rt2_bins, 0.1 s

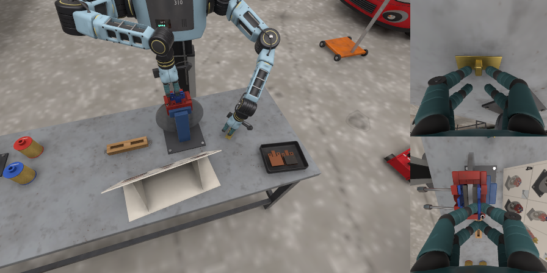R 451 -18 312, 1 2 -100, 98 18 2, 0, tips 19 -6 130, 19 8 130, -19 5 130, -19 -5 130. L 455 244 28, -18 -26 -95, 83 -56 0, 22, tips 19 19 131, 19 -19 131, -19 -19 131, -19 19 131. Base. Camera 1059 50 883, -55 6 -83, 10 99 1

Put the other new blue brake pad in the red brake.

0 128 128 126 127 128 128 255 128 128 128 128 128 128 128 128 128 128 128 128 128 128 128 128 128 128 205 128 128 128 128 128 128 128 128 128 128 128 128 128 128 128
